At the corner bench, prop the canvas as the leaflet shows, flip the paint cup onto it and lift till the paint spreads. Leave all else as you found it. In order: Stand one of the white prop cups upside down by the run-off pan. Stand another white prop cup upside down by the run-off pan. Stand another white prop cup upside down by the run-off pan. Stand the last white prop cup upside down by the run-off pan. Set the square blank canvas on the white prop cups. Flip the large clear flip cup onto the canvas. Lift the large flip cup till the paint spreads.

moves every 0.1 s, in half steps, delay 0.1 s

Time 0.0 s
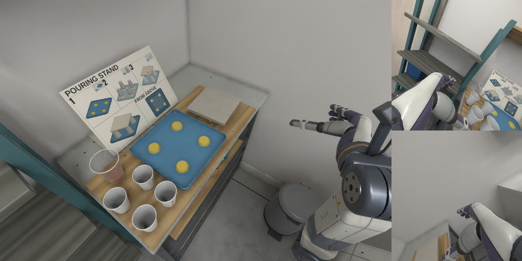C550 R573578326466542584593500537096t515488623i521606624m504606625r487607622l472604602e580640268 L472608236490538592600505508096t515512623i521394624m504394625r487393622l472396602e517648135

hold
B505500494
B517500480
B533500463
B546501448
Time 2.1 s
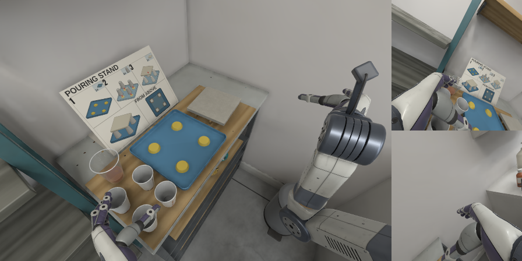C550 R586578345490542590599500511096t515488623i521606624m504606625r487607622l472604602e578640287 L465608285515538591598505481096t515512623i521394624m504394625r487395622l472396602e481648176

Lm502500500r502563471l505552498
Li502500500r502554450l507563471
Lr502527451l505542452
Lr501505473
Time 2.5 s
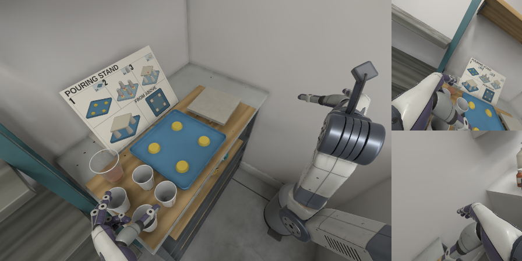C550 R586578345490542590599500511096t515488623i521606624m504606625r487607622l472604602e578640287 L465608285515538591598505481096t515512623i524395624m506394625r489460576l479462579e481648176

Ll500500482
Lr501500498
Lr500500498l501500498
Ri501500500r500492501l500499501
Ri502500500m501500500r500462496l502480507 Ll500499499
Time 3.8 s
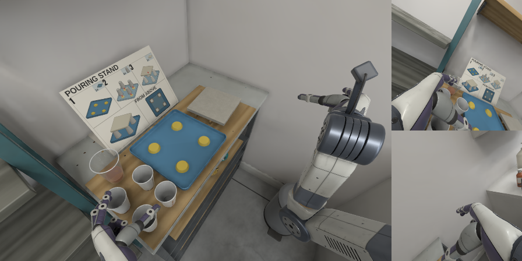C550 R586578345490542590599500511096t515488623i524605625m506606625r490540567l479538563e579641286 L465608285516538591598505481096t515512623i524395624m506394625r490460566l478461560e481648176

R444542510535486487500t500513501i500487500m500488500e589556414 L501494502487508506500t500493501i500507501m500505500
R416554509550474489500i500497500e642550410 L501494502487510506500t500499500m501500500
R397560502557460496500t500506500i500497500m500495500e646536406 L502494503484512508500t500494501i500503500m500503500r500500499
R387552492556448509500t500505500m500495500e620518417 L502494503481514508500t500498500m500503500r500499500
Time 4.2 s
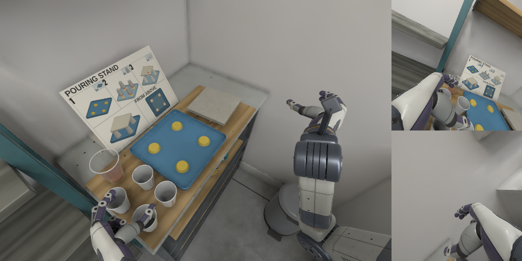C550 R573586347481517597597487521074t515502625i524590626m506592625r490540566l479539560e601650268 L466607286519546587597507475084t515503624i524403626m506403625r490460566l478461560e474645178

R384540480550438518500t500503500i500499500m500499500 L502494503478516510500t500492501i500503500m500504500r500500499l501500499
R382530472545432526500t500512500i499494500m500494499r500501498l500500498 L500494504476518511500t500502500i500499500m500501500r500500501l501500500
R386522467536426529500t500504500i500498500m500498500r500501499l500499500 L503494505473520513500i500500499m500499500
R393514464528424532500t500510500i500495500m500494500r500501498l500500498 L503494505472520511500i500499500m500499500
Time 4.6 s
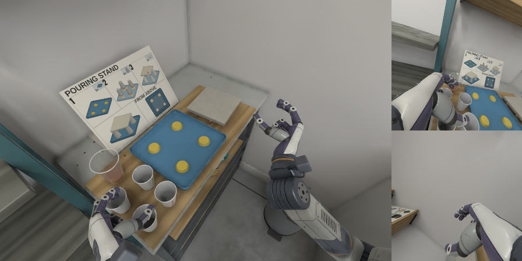C550 R548592342443481580582487555060t515511625i523585626m506587625r490540565l479539559e618649261 L466606286525560576592509463077t515498625i524406626m506407625r490460566l479461559e464639184

R400506463522420531500t500494500i500503500m500501501r500500501l500500501 L502494503472520511500t500501499
R406500461516420528500i500503500 L501494502473520513500
R410494460507416526500m500503500 L499496503471520514500i500501500
R417488463501414523500 L500496504473520513500
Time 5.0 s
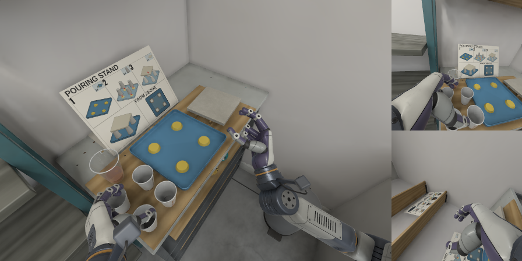C550 R526593332417458537544491589064t515508625i524587626m506587626r490540566l479539559e625646267 L467606286528576559586508449080t515500624i524405626m506406625r490460567l479461560e456631191

R424484468496414517500 L500496504473520510500
R430480474491414508500 L500498504476518511500
R439474482484418501500e501464578 L499498503479514509500
R445468493477420491500 L499500503483512506500
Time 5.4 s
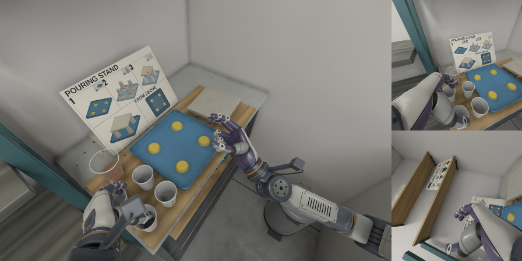C550 R511590324415449488487498599066t515506625i524587626m506588625r490540566l479539560e626640280 L467606286528587540578504437079t515500624i524406625m506406625r490460567l479461560e451625197

R456462505472424482500e496440600 L499498503485510507500
R467456519471434474500e509408618 L500500504487510506500
R477454531470446469500e510394615 L501500502489508505500
R486456533475458469500e506402594
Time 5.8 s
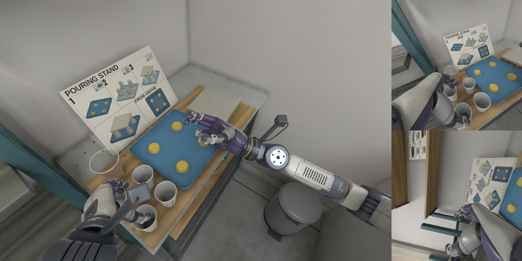C550 R502583324423454456442522579066t515506625i524587626m506588625r490540566l479539560e627625301 L467606286527592529573501431079t515500624i524406625m506406625r490460567l479461560e449621201

R493464526481470474500e498428563 L500500500498502501500
R498476516490484485500e497458535
R499488506497494495500e499484513
hold
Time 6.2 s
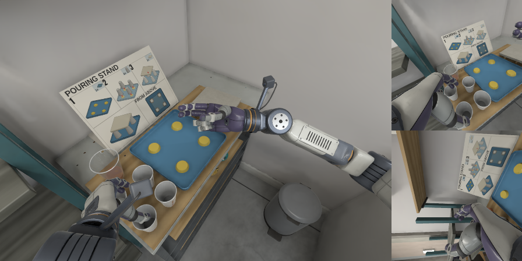C550 R501578328425459448434539564066t515506625i524587626m506588625r490540566l479539560e626615310 L467606286526593527572500430079t515500624i524406625m506406625r490460567l479461560e448620201

hold
hold
R500504500 L500504500
R500518500e500518500 L500518500e496514498
R500536500e500536500 L500536500e496532498
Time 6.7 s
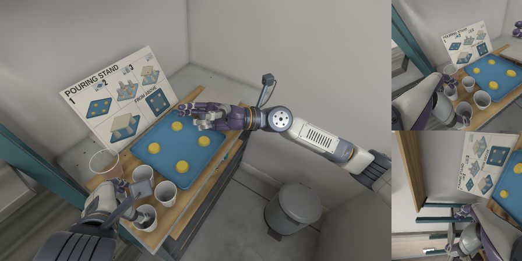C550 R501578328425459448434539564066t515506625i524587626m506588625r490540566l479539560e626617309 L467607286526593527572500430079t515500624i524406625m506406625r490460567l479461560e448621201

R501550502e499550498 L500550500e500548496
R499554503e500552496 L498554501e502550496
R500552500e500550496 L500552500e502548496
R500544500e500544500 L500544500e500544500
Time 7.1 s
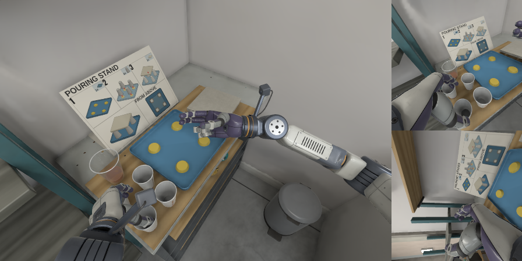C550 R501588328425459448434539564066t515506625i524587626m506588625r490540566l479539560e626627309 L467617286526593527572500430079t515500624i524406625m506406625r490460567l479461560e448631200

R500540500e500542500 L500542500e500544500
R500536500e500538504 L500536500e498540504
R500522500e502526506 L500524500e498530508
Le497512507
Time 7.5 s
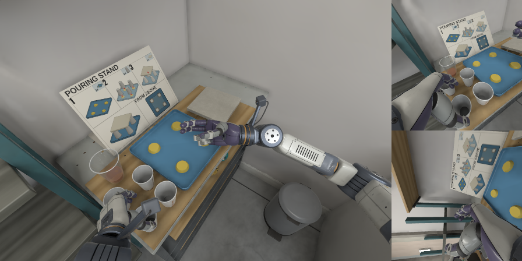C550 R501596328425459448434539564066t515506625i524587626m506588625r490540566l479539560e626634309 L467625286526593527572500430079t515500624i524406625m506406625r490460567l479461560e448639201

hold
hold
hold
hold
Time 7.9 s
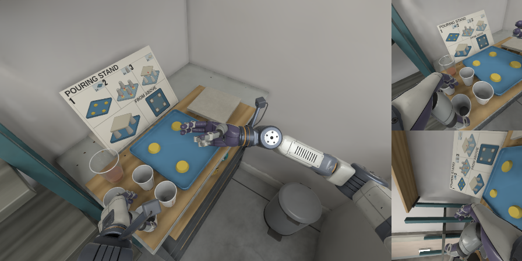C550 R501596328425459448434539564066t515506625i524587626m506588625r490540566l479539560e626634310 L467625286526593527572500430079t515500624i524406625m506406625r490460567l479461560e448639201

R500502500 L498516501
L498530501
L496544500
L496550500
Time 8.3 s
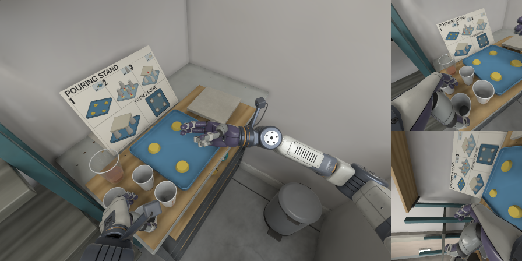C550 R501596328425459448434539564066t515506625i524587626m506588625r490540566l479539560e626634310 L467629286526593527572500430079t515500624i524406625m506406625r490460567l479461560e449642198

L497550499
L500544500
L500534500
L500524500
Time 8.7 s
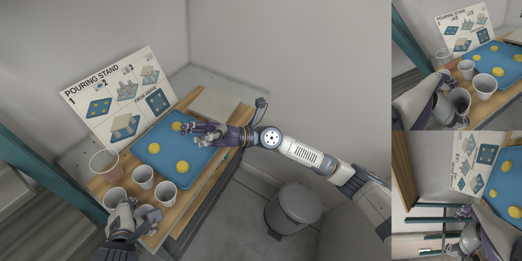C550 R501596328425459448434539564066t515506625i524587626m506588625r490540566l479539560e626634310 L466639286526593527572500430079t515500624i524406625m506406625r490460567l479461560e451646193

L500512500
hold
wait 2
Lt500494500i500505500m500505500
hold
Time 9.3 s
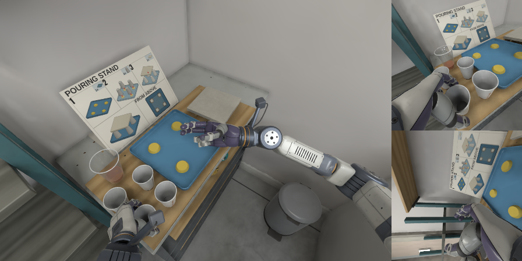C550 R501597328425459448434539564066t515506625i524587626m506588625r490540566l479539560e626634310 L466641286526593527572500430079t515500624i524406625m506406625r490460567l479461560e451646192

Lt500494500m500505500
Lt500494500i500505500m500505500
Lt500495500m500505500
Lt500495500i500505500m500505500
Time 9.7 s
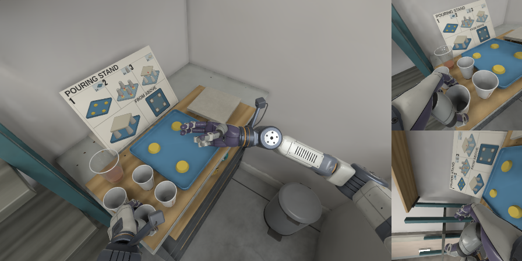C550 R501597328425459448434539564066t515506625i524587626m506588625r490540566l479539560e626634310 L466641286526593527572500430065t515492624i524413625m506413625r490460567l479461560e451646192

Lt500495500i500505500m500505500
Lt500495500i500505500m500505500
Lt500501500i500505500m500501500
Lt500499500i500501500
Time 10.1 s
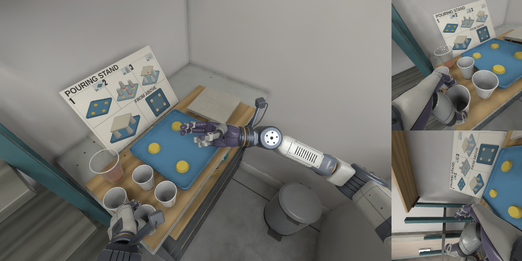C550 R501597328425459448434539564066t515506625i524587626m506588625r490540566l479539560e626634310 L466641286526593527572500430056t515489624i524418626m506418626r490460567l479461560e451646192

Lt500494500i500501500m500502499r500500498l500500499
Lt500492500m500503499r500500497l500500497
L500486500502500499500i500502500
L500460500504500495500i500503500m500504500r500500497
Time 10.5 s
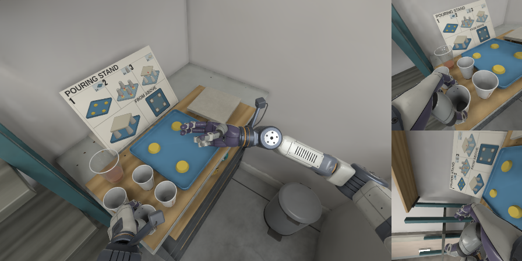C550 R501597328425459448434539564066t515506625i524587626m506588625r490540566l479539560e626634310 L466641286526593527572500430055t515488624i524418626m506418625r490460564l479461558e451646192

L498426501509500492500r500500497l501500498
L498392501513500487500l501499498
L501380502520498480500r500499498l500499498
L505390508528498470500
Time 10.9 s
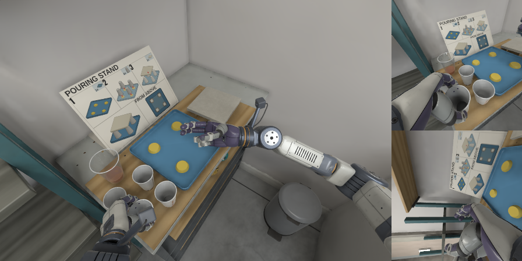C550 R501597328425459448434539564066t515506625i524587626m506588625r490540566l479539560e626634310 L466624287533588534572500431054t515488624i524419626m506418625r490460561l479460555e449641199

L511418517534498464500
L514446522537498462500r500499498l500500499
L515470524539498461500
L516482525539498461500
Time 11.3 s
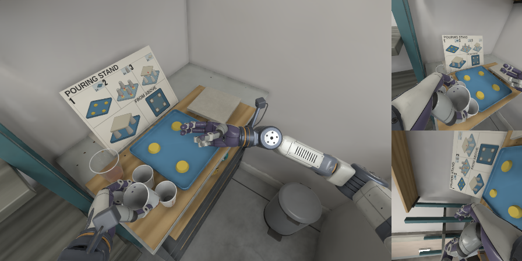C550 R501597328425459448434539564066t515506625i524587626m506588625r490540566l479539560e626635310 L469608291552567553573498431054t515488624i524419626m506418625r490459560l478460554e455646202

L518488524539498461500
L519488526539498461500e567554485
L520490527539496461500e552544474
R500502500 L518490529538496459500e538536466
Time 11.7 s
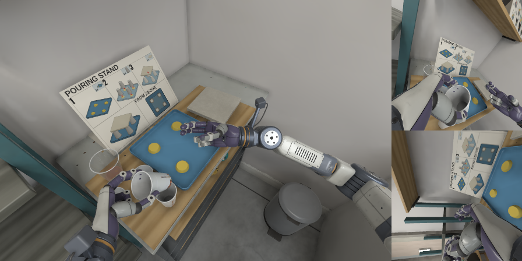C550 R501596328425459448434539564066t515506625i524587626m506588625r490540566l479539560e626634310 L473603297565534568573497431054t515488624i524419626m506419625r490459559l478460554e467656199

L518492529539498461500e532530465
L518492529539498461500e533528469
L520492527539496461500e534524478
R500500500 L523490528539496458500e537522488
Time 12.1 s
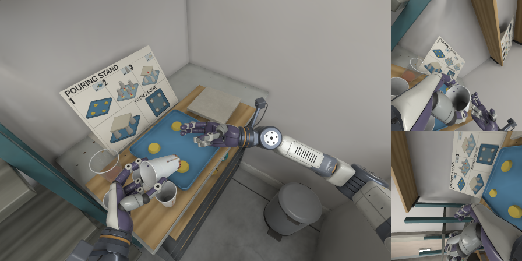C550 R501597328425459448434539564066t515506625i524587626m506588625r490540566l479539560e626635309 L477600303568497573573495432054t515488624i524419626m506419625r490459559l478460554e473662193

L520490527535498463500e533516495
L517494522528498473500e524510501
L510496512518498484500e516506502
L503498505509500492500
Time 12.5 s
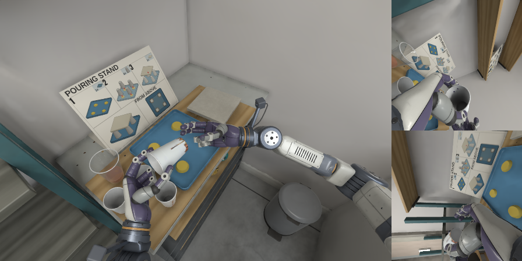C550 R501597328425459448434539564066t515506625i524587626m506588625r490540566l479539560e626635310 L481597308563465570572493431054t515488624i524419626m506419625r490459559l478460554e478664193

hold
L500500500
hold
hold
